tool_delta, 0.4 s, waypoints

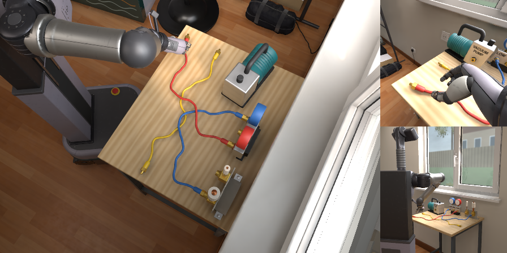R -52 1031 703, 14 83 54, 95 5 -32, 17, tips 13 18 104, 13 60 106, 6 36 62, -8 34 56. Base. Camera 1101, -2 94 34, 100 2 0

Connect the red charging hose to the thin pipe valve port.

R492500534504499495501t500501500i500498500m500500500r500500500 B500500500
